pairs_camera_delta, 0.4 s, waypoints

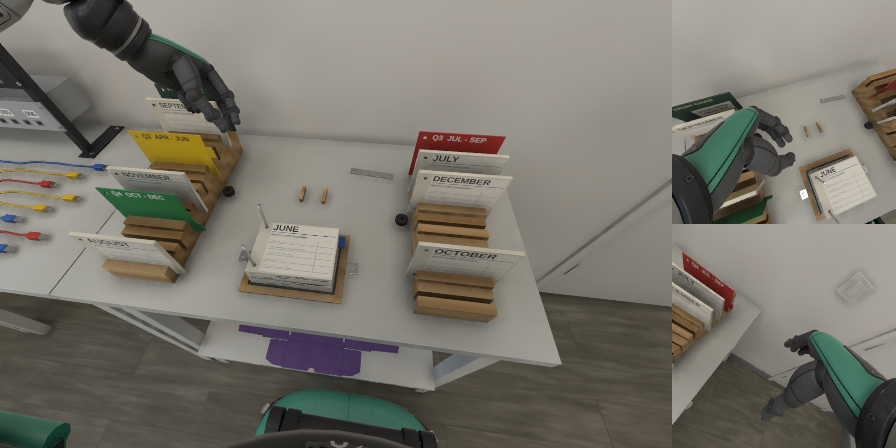R 451 -45 278, 1 59 81, 13 -80 58, 96, tips 15 -12 123, 21 106 124, 4 106 125, -13 107 122, -28 104 102. L -181 -168 448, 46 78 42, -14 52 -84, 15, tips 15 -32 125, 24 -62 125, 6 -62 126, -10 -40 66, -21 -39 60. Base. Head 8 45. Camera 464, -2 -59 -80

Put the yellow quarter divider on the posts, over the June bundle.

R: position x=+0 y=+0 z=+0 thumb thumb_x=+0 thumb_y=+0 thumb_z=+0 | L: position x=-62 y=-24 z=+18 rotation rx=+16.9 ry=-0.8 rz=-3.2 grip=-1 thumb thumb_x=+0 thumb_y=-1 thumb_z=-1 index index_x=+0 index_y=+1 index_z=+0 middle middle_x=+1 middle_y=+0 middle_z=-1 ring ring_x=+0 ring_y=+0 ring_z=+0 little little_x=+0 little_y=+1 little_z=+0 | base forward=+0 left=+0 turn_left=+0.0 | head pan=+0.1 tilt=+0.0
